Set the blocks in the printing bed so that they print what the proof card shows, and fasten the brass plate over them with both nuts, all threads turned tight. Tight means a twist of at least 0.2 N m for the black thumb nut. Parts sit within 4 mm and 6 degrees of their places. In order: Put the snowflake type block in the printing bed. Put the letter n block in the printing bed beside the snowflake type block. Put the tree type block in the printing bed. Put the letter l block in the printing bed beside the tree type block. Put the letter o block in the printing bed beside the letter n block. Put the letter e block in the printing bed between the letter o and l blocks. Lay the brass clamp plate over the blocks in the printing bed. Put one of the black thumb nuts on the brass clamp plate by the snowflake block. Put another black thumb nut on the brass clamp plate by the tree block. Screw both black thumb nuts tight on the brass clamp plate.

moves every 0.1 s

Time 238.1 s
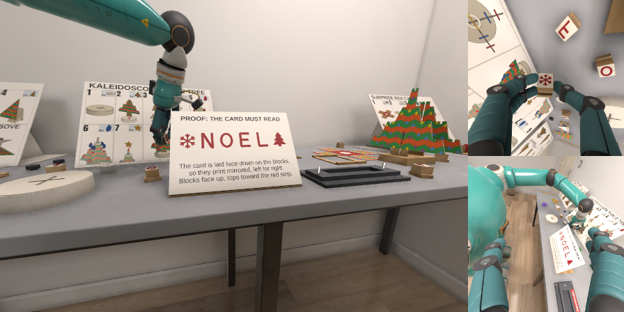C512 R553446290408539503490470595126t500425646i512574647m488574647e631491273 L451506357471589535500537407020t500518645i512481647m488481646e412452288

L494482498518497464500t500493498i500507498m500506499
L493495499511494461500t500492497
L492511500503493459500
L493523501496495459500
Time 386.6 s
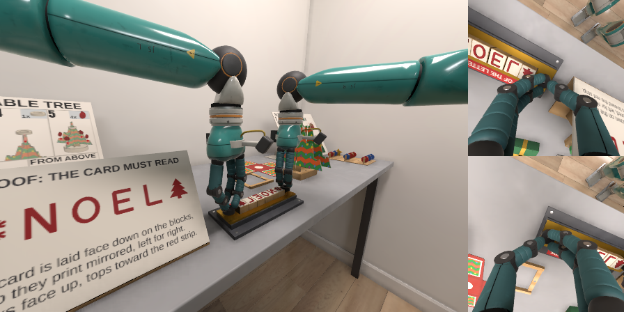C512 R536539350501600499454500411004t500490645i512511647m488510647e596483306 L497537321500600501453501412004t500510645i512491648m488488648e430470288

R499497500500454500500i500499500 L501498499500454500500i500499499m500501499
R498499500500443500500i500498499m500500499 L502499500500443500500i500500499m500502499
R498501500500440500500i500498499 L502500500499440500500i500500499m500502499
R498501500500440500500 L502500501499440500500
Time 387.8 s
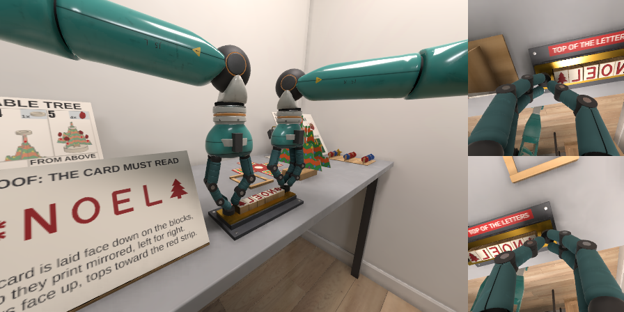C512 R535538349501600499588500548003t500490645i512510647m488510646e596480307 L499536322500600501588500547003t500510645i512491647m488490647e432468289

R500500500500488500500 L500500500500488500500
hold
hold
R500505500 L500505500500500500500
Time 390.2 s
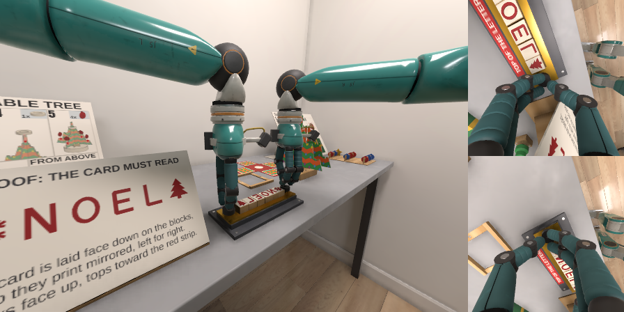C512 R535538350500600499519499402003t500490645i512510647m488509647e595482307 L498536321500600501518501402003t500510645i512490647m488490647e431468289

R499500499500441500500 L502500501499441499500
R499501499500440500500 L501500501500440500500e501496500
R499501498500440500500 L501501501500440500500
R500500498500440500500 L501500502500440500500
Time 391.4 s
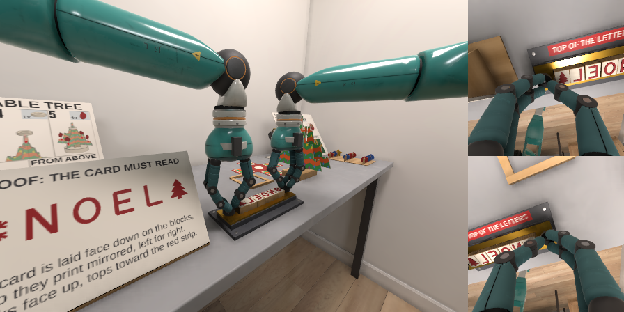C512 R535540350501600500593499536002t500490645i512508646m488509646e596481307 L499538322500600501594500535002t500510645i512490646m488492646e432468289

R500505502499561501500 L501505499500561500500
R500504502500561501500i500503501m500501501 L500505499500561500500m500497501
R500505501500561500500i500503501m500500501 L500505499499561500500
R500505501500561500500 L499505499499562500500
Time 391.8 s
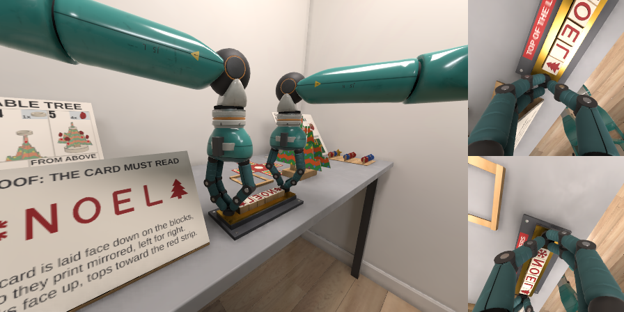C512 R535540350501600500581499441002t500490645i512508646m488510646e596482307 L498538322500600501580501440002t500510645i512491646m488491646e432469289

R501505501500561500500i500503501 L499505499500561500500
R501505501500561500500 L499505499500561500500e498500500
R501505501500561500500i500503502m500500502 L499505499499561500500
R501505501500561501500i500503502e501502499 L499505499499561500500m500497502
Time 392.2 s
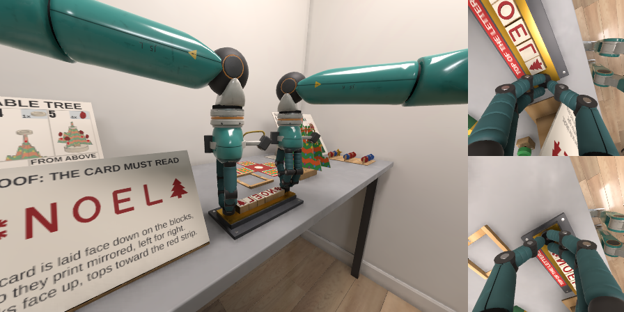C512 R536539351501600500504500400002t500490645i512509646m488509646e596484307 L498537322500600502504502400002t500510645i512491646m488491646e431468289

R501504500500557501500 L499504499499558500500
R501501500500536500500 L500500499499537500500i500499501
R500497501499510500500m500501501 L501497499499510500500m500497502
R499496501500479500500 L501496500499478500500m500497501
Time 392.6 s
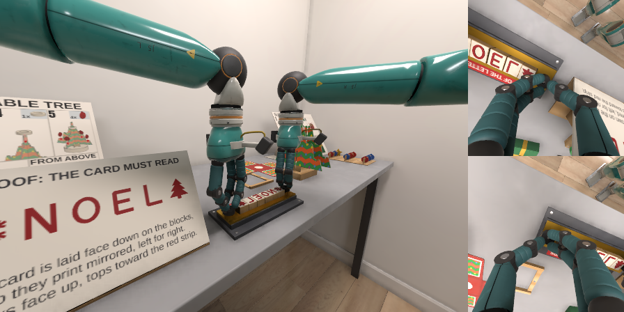C512 R536539350500600499454499411003t500490645i512511648m488509648e596483306 L497537321500600501453501412003t500510645i512490647m488490647e430469289

R498498501500454500500i500499499m500501499 L501497500500454500500m500499500
R498500500500443500500m500500499 L502500499500443500500i500501500m500501499
R498500500500440500500i500498499 L502501500499440500500m500502499
R499500499501440500500 L502501501499440500500
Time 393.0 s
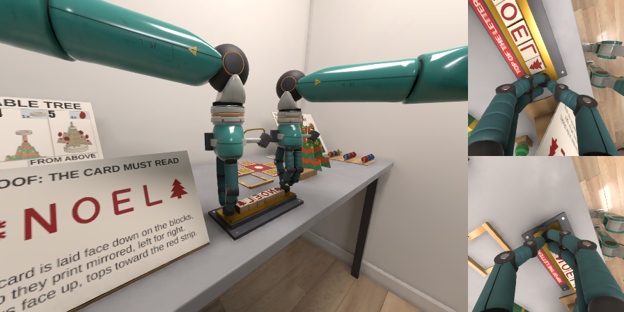C512 R535538350500600499530499404003t500490645i512510647m488509647e595482307 L498536321500600501529501404003t500510645i512490647m488489647e431468289

R499500499500440500500 L501500501500440500500
R499500498500440500500 L501500501500440500500e502495500
R499500498500440500500 L501500501500440500500
R499501499500440500500 L501500501500440500500
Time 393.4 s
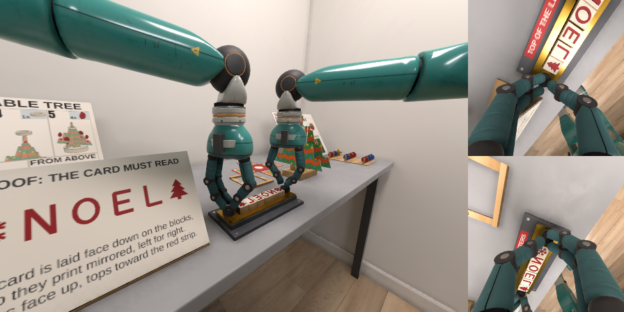C512 R535538350500600499589499454003t500490645i512510647m488509647e596481307 L499537322500600501588500453003t500510645i512491647m488490647e432467289

R499501498500441500500 L500501502500441500500
R500500498500441500500 L500500502500441500500
R501500498500444500500 L500500502500445500500
R501500499500465500500 L500500501500465500500
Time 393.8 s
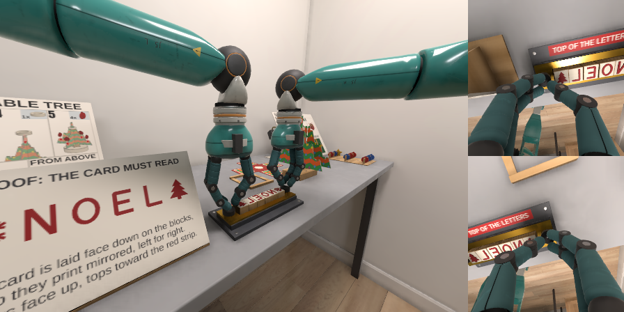C512 R535539349501600499588500548003t500490645i512509647m488509647e596480307 L499537322500600501589500546003t500510645i512491647m488490647e433467289

R500500500500487500500 L500500500500487500500
L500500500
hold
R500501500 L500501500
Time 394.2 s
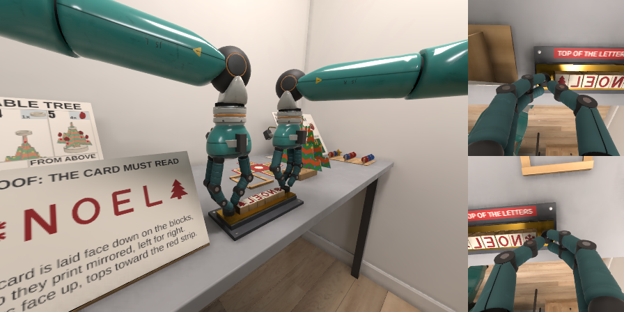C512 R535538349501600499582500558003t500490645i512509647m488509647e596480307 L499537322500600501583499556003t500510645i512491647m488490647e433467289

R500505500 L500505500
R500509500500504500500 L500509500500504500500
R500507501500525500500 L500507499500525500500
R499505501500547500500 L500506499500547500500
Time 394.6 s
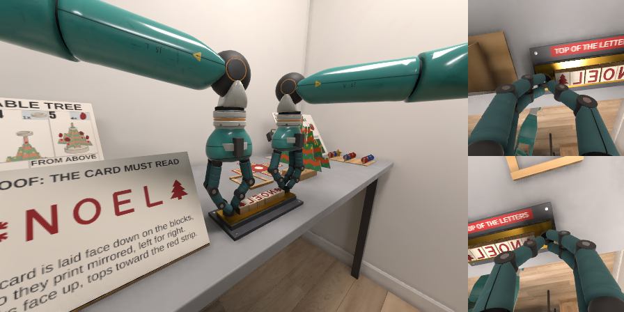C512 R535540349501600500589499545002t500490645i512508646m488509646e596481307 L499538323500600502590500543002t500510645i512491646m488491646e433468289

R499505501500558501500 L500505499499558500500
R499505502500561501500i500502501 L500505499499561500500i500499500
R500505502499561500500 L500505499500561499500
R500505502499561500500 L500505498500561499500m500498501
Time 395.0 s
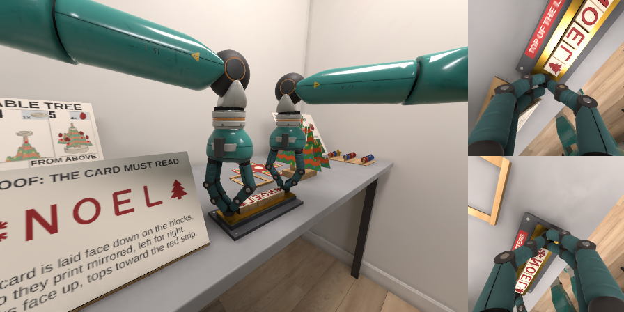C512 R535540350501600499591499459002t500490645i512509646m488510646e595483307 L498538322500600501591501458002t500510645i512490646m488492646e432469289

R501505502500560501500 L500505499500560500500e499500500
R501505501500560501500i500502501 L500505499500560500500i500500501
R501505501500561500500m500499501e500502500 L499505499499561500500m500497502
R501505501500561500500 L499505499499561500500m500496502
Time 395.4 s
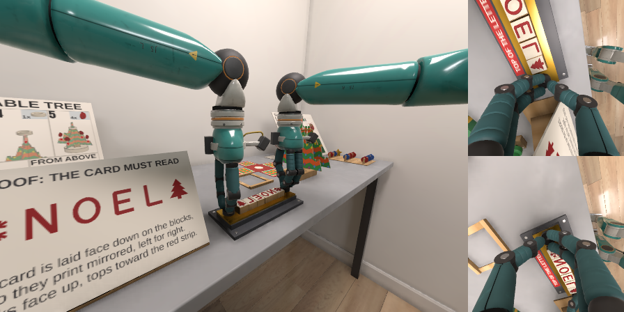C512 R536540350501600499515499401003t500490645i512509646m488510646e595483307 L498538322500600501514501401002t500510645i512490646m488492646e431468289

R501505501500560500500m500499501 L499505500499561500500i500500502
R501504500500557500500 L499504500499557500500
R501501500500536500500 L500500499499536500500m500495502
R500497501500509500500 L500497499499510500500
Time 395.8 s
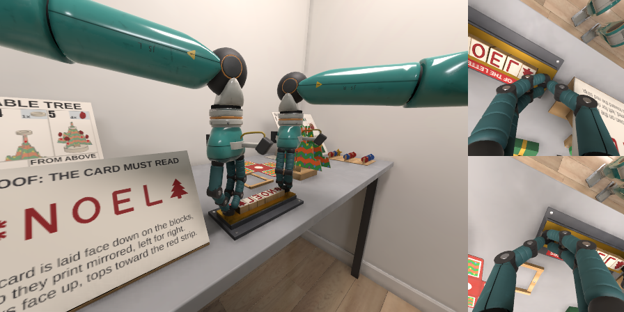C512 R536539350501600499454500411003t500490645i512510647m488509647e596484306 L497537321500600501453501412003t500510645i512491647m488490647e431469289

R499496501500478500500 L501497499500478500500
R498497501500454500500i500499500 L502497499500453500500i500500499m500501499
R498500500500443500500m500500499 L502499499500443500500m500502499
R498500500500440500500 L502500500499441500500e502496500
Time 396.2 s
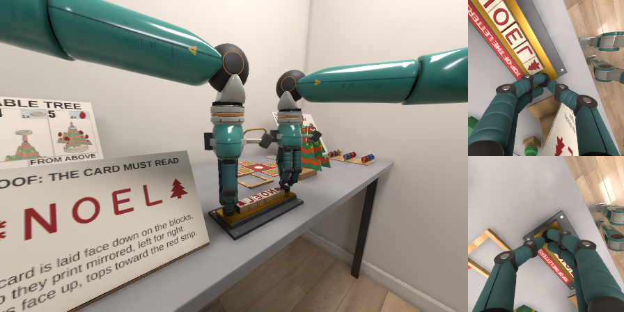C512 R535538350501600499518499402003t500490645i512510647m488509647e595483307 L498536321500600501517501402003t500510645i512491647m488489647e431468289

R499500499500439500500 L502501501499440500500m500502500
R499500499500440500500 L502500502500440500500
R499501499500440500500 L501500501500440500500m500501500
R499501498500440500500 L500500501500440500500
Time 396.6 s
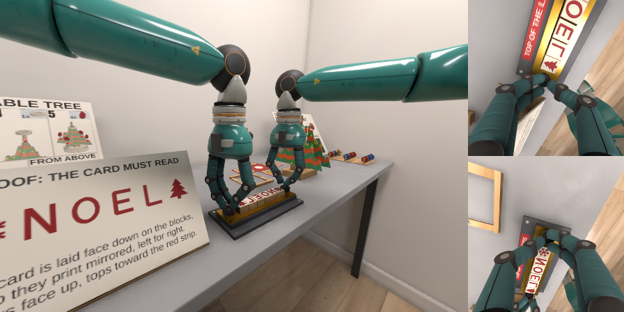C512 R535538350501600499588499453003t500490645i512509647m488509646e595482307 L499536321500600501588500452003t500510645i512490647m488490647e432467289

R499500498500440500500 L500501502500440500500
R500500498500440500500 L501500502500440500500
R500500498500441500500 L500500502500440500500
R500501498500444500500 L500501502500444500500e501496500
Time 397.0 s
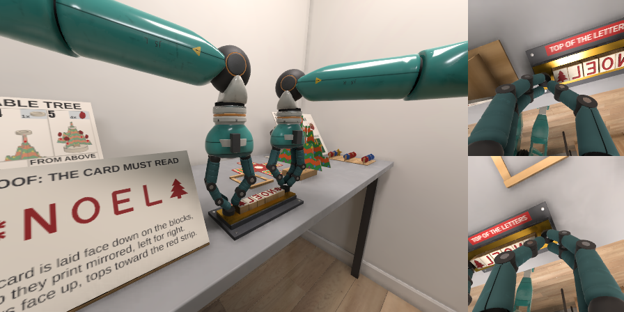C512 R535538349501600499592500539003t500490645i512509647m488509646e596481307 L499536322500600501592500538003t500510645i512490647m488490647e433467289

R500505499500465500500 L499505501500465500500
R501509500500491500500 L500508500500491500500
R500507501500523500500 L500507499500523500500
R499505501499547500500i500501500 L501506499500548500500
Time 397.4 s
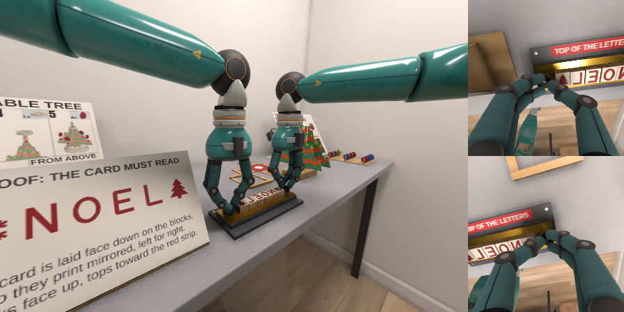C512 R535540350501600500593499536002t500490645i512508646m488510646e596481307 L499538323500600501594500534002t500510645i512490646m488492646e433466289

R499505501499558501500 L501505499500558500500
R500505501499561501500 L501505498500560500500
R500505502500561500500i500502501m500499501 L500505498500561500500m500498501
R500505502500560500500 L500505499499561500500i500501501
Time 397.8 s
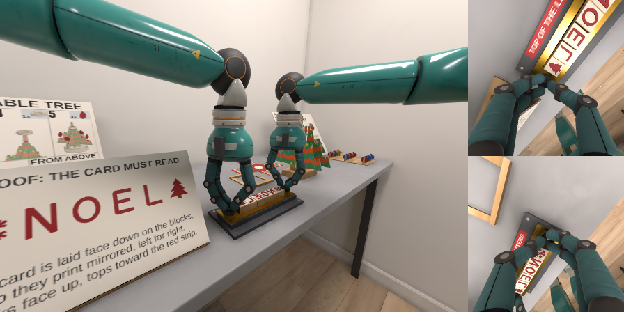C512 R535540350501600500587499450003t500490645i512509646m488510646e595483307 L498538322500600502586501449003t500510645i512489646m488492646e432467289

R500505502500561500500i500503501 L499505499499561500500i500502501
R501505501499561500500e500502499 L499505499499561499500m500497501
R501505501500561501500i500502501 L499505499499562500500
R501505501500561500500m500499501 L499505499500562500500
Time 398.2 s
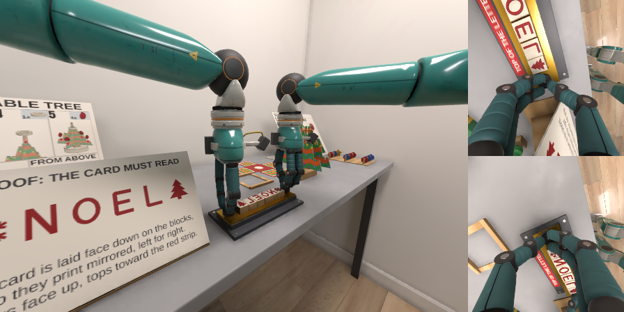C512 R536540350500600500515499401003t500490645i512510646m488510646e596484307 L498538322500600502514502401002t500510645i512491646m488491646e431469289

R501505500500561500500 L499505498500561500500m500497501
R501504500500557500500 L499504499499557500500
R501500501500536500500 L499501499499536500500
R500497501500511500500i500502501 L500497499499511500500
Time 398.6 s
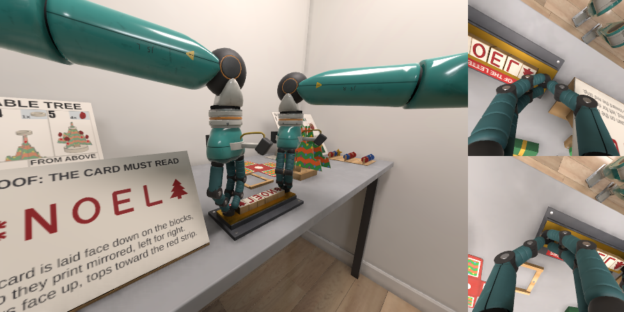C512 R536539350500600499453499412003t500490645i512510647m488509647e596485306 L497538321501600501453502412003t500510645i512491647m488489647e430469288

R499496501500479500500i500501500 L501497499499479501500e502493500
R498497500500453500500i500499500 L502497499499454501500i500500499m500501499
R499500500500443500500m500500499 L502499499500443500500
R499501500500441500500 L502500500500441500500
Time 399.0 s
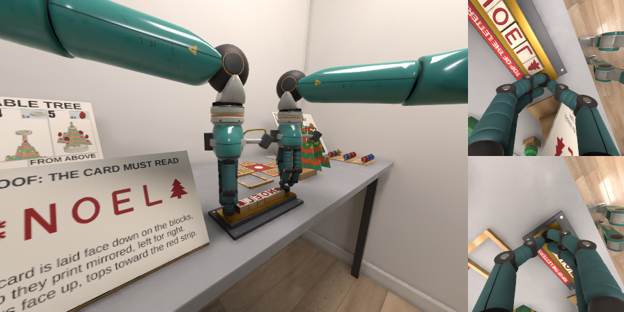C512 R536538350500600499519499402003t500490645i512510647m488509647e595483307 L498537321500600501517501401003t500510645i512491646m488490646e431467289

R498500500500440500500 L502501501500440500500m500501500
R498500499500440500500m500501500 L502501501500440500500
R499500499500440500500 L501500501500440500500
R499500498500441500500 L501500502500440499500
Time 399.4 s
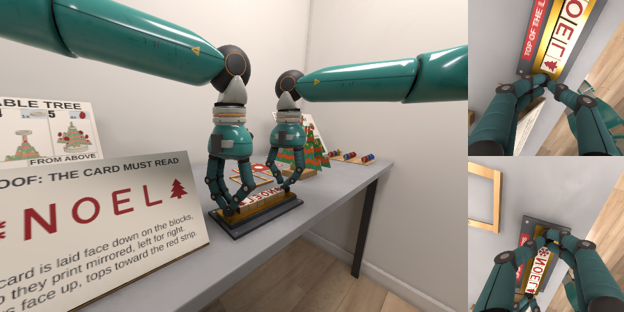C512 R535538350501600499583499444003t500490645i512510647m488509646e595482307 L499537321500600501582501442003t500510645i512491646m488490646e432467289

R499501498500440500500 L500500502500440499500e503496501
R500501498500440500500 L500501502499440500500
R501500498500440500500 L500500502499440500500
R501500498500444501500 L500500501500444500500
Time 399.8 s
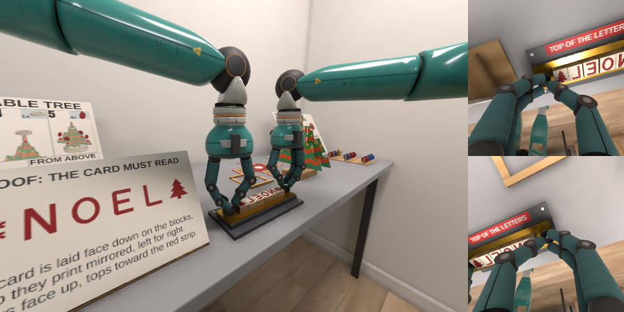C512 R535538349501600499592500540003t500490645i512510647m488509646e596481307 L499537322500600501592499539002t500510645i512491646m488490646e433466289

R500500499500466501500 L499500501500466500500
R500501500500488500500 L499500500500488500500
hold
R500500500
R500501500 L500501500
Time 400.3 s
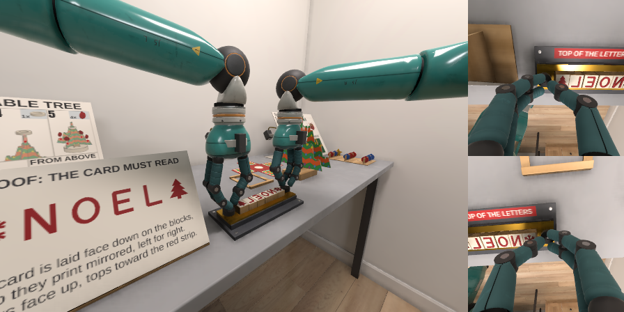C512 R535539349500600499582500558003t500490645i512510647m488509646e596481307 L499537322500600501583499556002t500510645i512491646m488490646e433465289

R500504500 L500505500
R500508500500504500500 L500509500500504500500
R500507501500525500500 L501507500500525500500
R499505501499547500500 L501505499500547500500
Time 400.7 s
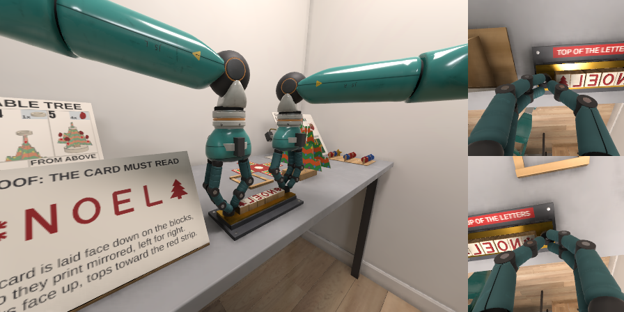C512 R535540350500600500590500544002t500490645i512508646m488510646e596482307 L499538322500600501590499543002t500510645i512490646m488491646e433467289

R499505501499558500500 L501505499500558500500i500500501m500499501
R500505501499560500500 L500505499500560500500m500498501
R500505501500561500500i500503500 L500505499500561500500
R501505501500560500500m500499501 L500505499500560500500e499501500
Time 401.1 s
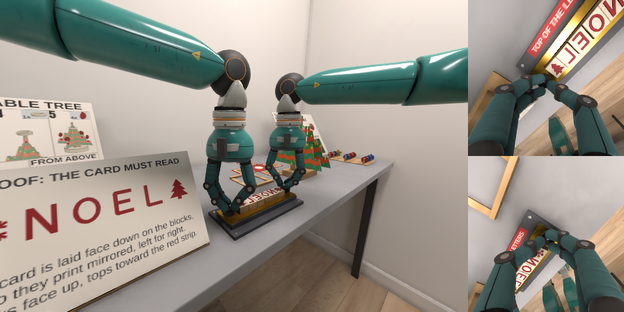C512 R535540350501600500591499459002t500490645i512508646m488510646e595483307 L498538322500600501591501459002t500510645i512490646m488492646e432468289

R500505501500560501500i500504501 L500505499500561500500m500497502
R500505501500560501500m500498501 L499505499499561500500m500496502
R500505501500561500500i500501501e501502499 L499505499499561500500
R501505501500561500500 L499505499499561500500i500501501m500495502
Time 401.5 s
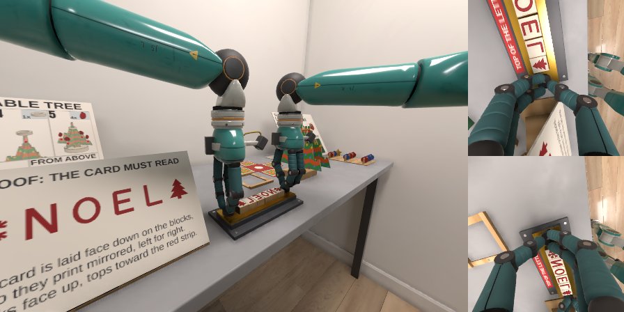C512 R536540350501600500526499404003t500490645i512510646m488510646e595484307 L498538322500600502525502403002t500510645i512490646m488492646e431468289

R501505501500561500500 L499505499499561500500
R502504500500557500500 L499504499499557500500i500501501m500495502
R501501501500536500500 L500501499499537500500
R500497501500511500500t500495501i500506501m500504501 L500497499499511500500t500505500i500497501m500491501
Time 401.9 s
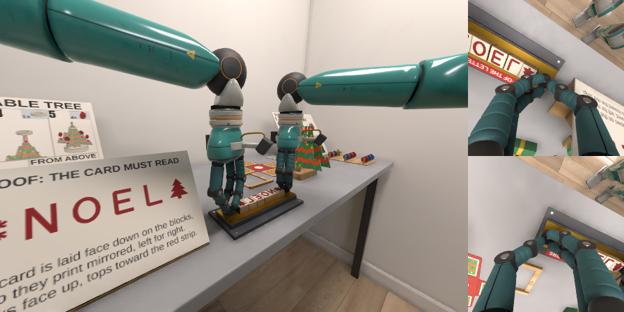C512 R536539350501600499454500411003t500490645i512510647m488510647e596485306 L497538322501600501453502412003t500510645i512490647m488490647e431468289

R499495501500487500500t500489500i500511500m500511500 L501495499499487500500t500511500i500489501m500484501
R499494501500470500500i500509500 L501495499500470500500i500490500m500488500
R499497500500463500500 L501498499500464500500i500493499m500495499
R499500500500462500500m500503500 L501499500500462500500m500501499
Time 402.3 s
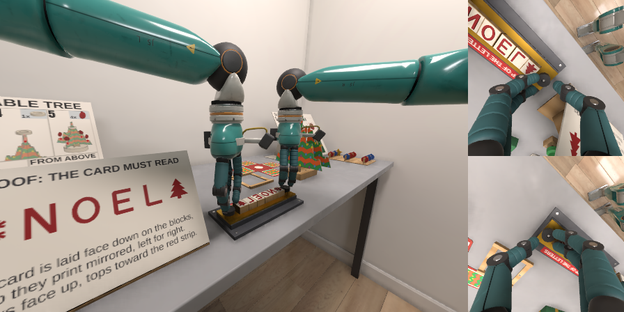C512 R536537350501600499487499401022t500480645i512519647m488519647e595484307 L498536321500600501486501401024t500520645i512481647m488477648e431467289

R499501500500462500500 L502500500499462500500m500503499e503495500
R499500500500462500500 L502500500499462500500
R499500500500462500500 L501500500500462500500
R499501499500462500500 L501501500500462500500
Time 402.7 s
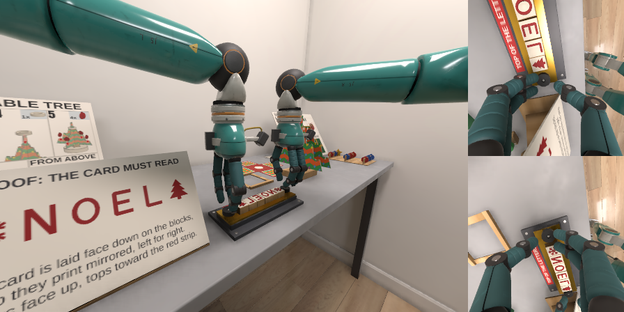C512 R535538350501600499543499410024t500479645i512520647m488520647e595483307 L498536321500600501542501409024t500521645i512480647m488480647e432466289

R499500499500462500500 L501501501500462500500
R499500499500462500500 L501501501500461500500
R499500499500462500500 L500500501500462500500
R500500499500464500500 L500500501499465500500
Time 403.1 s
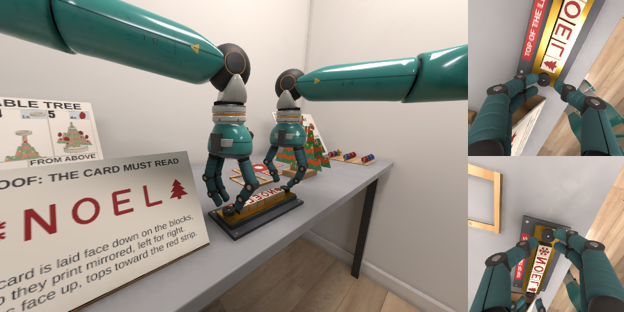C512 R535538350501600499581499442024t500479645i512520647m488520647e595482307 L499536321500600501581501441024t500521645i512480647m488480647e432466289

R500501500500478500500 L500500501499478500500
R500501500500492500500 L501500500500492500500
hold
hold
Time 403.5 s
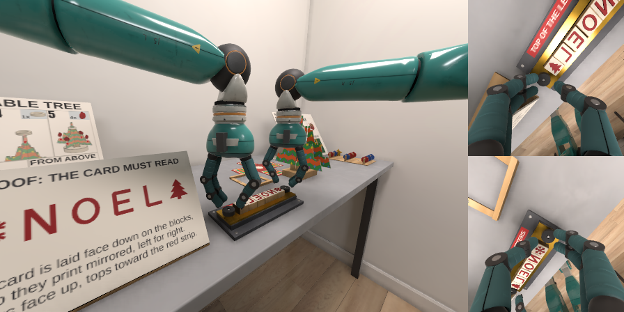C512 R535538350501600499594499466024t500479645i512520647m488520647e595482307 L499536322500600501594500465024t500521645i512480647m488480647e432466289

hold
R501507499500502500500 L499508501500501500500
R501513499t500504501i500495500m500495500 L499514501500502500500t500496500i500504500m500504500
R500511499500501500500i500494500m500494500 L499511500t500495500i500505500m500505500
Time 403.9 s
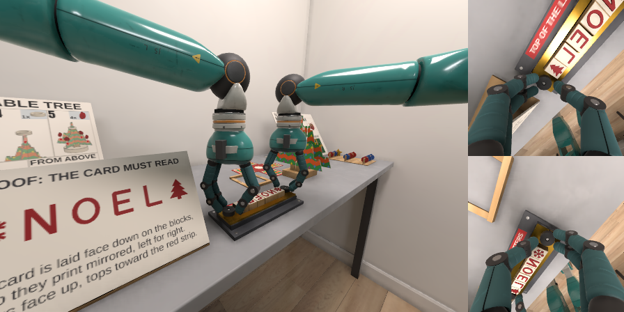C512 R535541349501600499594499465021t500480646i512518647m488518647e596483307 L498540322500600501593500463021t500520645i512481647m488481647e433467289

Rt500505500i500494499 Li500505500m500505500
R500501500t500506499i500499499m500500499 Li500499500m500499500
Rt500510496i500491497m500492497 Lt500491496i500508497m500507497
Rt500519491i500484494m500484494 Lt500482492i500515494m500515494
Rt500526486i500477490m500477490 Lt500475487i500522491m500521491
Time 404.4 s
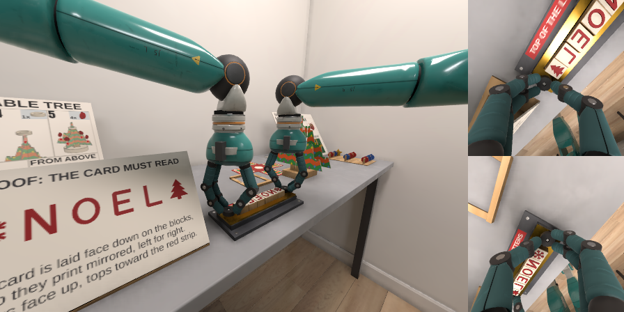C512 R535541349501600500593499464013t500485645i512515647m488516646e596483307 L498540322500600501593500463014t500515644i512484646m488484646e432468289

R500502500500502500500t500523488i500479491m500480491 L500502500500502500500t500478489i500519492m500519493
R499504500500504500500t500515493i500484494m500484494 L500504500500504500500t500484493i500516494m500515495
R499505501500508500500t500515493i500484494 L501505500500508500500m500514495
R499506501499513501500t500515492i500484493m500484493 L501506500500513500500t500486493i500516494m500515494
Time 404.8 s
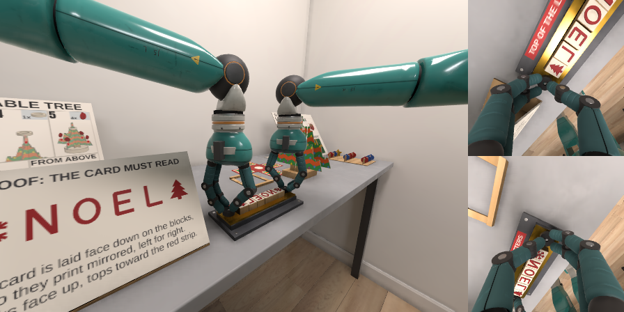C512 R535541350501600500590499456006t500490643i512513646m488514646e596483307 L498539322500600501590501455007t500510642i512486646m488486646e432468289

R499507501499515501500t500516492i500483493m500483493 L501507500499516500500t500485492i500516493
R499507501500516500500 L501507500499516500500t500484492i500517493m500516493
R499507501500516500500t500518491i500482492m500482492 L501507500500516500500
R499507501499516500500 L501507500500516500500t500483491i500518492m500517493
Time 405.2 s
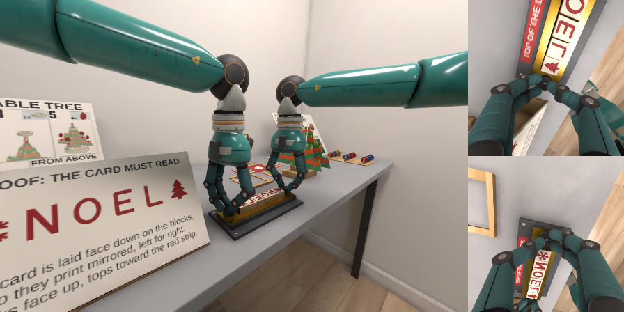C512 R535541350501600500579499439007t500490643i512513646m488514646e596484307 L498539322500600501579501438007t500510642i512486646m488486646e432468289

R499507501499516500500t500519490i500481492m500481492 L501507500500516500500
R499507501500515501500 L501507500499515500500
R499507501500510501500 L501507500499510500500
hold
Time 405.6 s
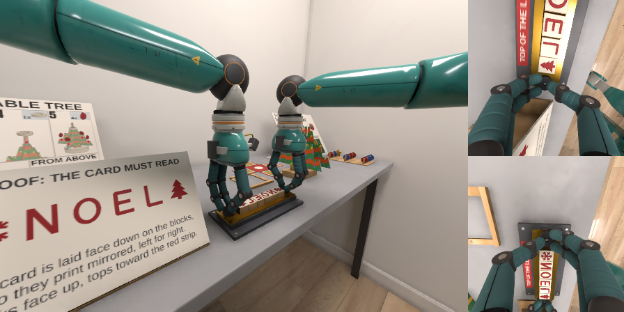C512 R535541350500600500566500425007t500490643i512513646m488514646e596484307 L498539322500600501566501425007t500510642i512486646m488486646e432468289

R499507501499501500500
hold
R499506501t500518490 L501506500
R499503501t500512494i500487494m500487494 L501503500t500489494i500513494m500512495
R499500501500499500500t500499499i500498498m500497498 L501500500500500500500t500501500i500503498m500502499
